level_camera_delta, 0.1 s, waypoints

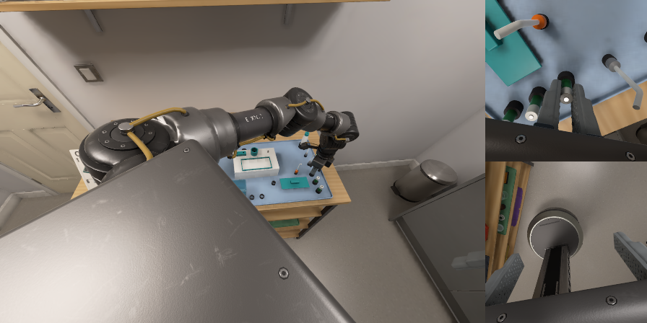R 409 340 -12, 0 100 0, 62 0 -78, 110. L 336 688 451, 0 100 0, 63 0 78, 14. Base. Head 52 54. Camera 733, 0 81 59, 100 0 0

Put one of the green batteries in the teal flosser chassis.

R500500500 L500500499500500500490 B500500500 E495500
